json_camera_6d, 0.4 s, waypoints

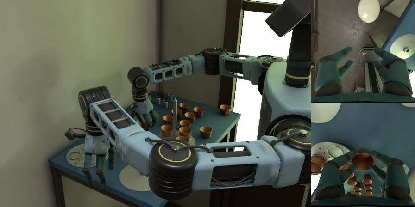R -46 90 1459, 8 83 55, -79 -28 55, 31, tips 19 -24 130, 19 24 131, -19 24 131, -19 -24 131. L -151 190 1013, 0 90 45, 19 -44 88, 49, tips 19 33 131, 19 -32 131, -19 -32 131, -19 32 131. Base. Camera 825, 0 -89 -45
{"right": {"position": [-0.046, 0.090, 1.459], "rotation": [-0.608, 0.475, -0.636, -0.790, -0.281, 0.545], "gripper": 0.031, "thumb": [0.019, -0.024, 0.130], "index": [0.019, 0.024, 0.131], "middle": [-0.019, 0.024, 0.131], "ring": [-0.019, -0.024, 0.131]}, "left": {"position": [-0.151, 0.190, 1.013], "rotation": [-0.982, -0.083, 0.172, 0.191, -0.438, 0.878], "gripper": 0.049, "thumb": [0.019, 0.033, 0.131], "index": [0.019, -0.032, 0.131], "middle": [-0.019, -0.032, 0.131], "ring": [-0.019, 0.032, 0.131]}, "base": [0.000, 0.000, 0.000]}

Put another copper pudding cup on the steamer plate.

{"right": {"position": [0.026, 0.120, 1.422], "rotation": [-0.851, 0.349, -0.392, -0.512, -0.389, 0.766], "gripper": 0.016, "thumb": [0.018, -0.017, 0.129], "index": [0.019, 0.011, 0.127], "middle": [-0.019, 0.012, 0.127], "ring": [-0.019, -0.012, 0.127]}, "left": {"position": [-0.150, 0.190, 1.014], "rotation": [-0.982, -0.085, 0.171, 0.191, -0.436, 0.879], "gripper": 0.049, "thumb": [0.019, 0.032, 0.131], "index": [0.019, -0.033, 0.131], "middle": [-0.019, -0.033, 0.131], "ring": [-0.019, 0.033, 0.131]}, "base": [0.000, 0.000, 0.000]}
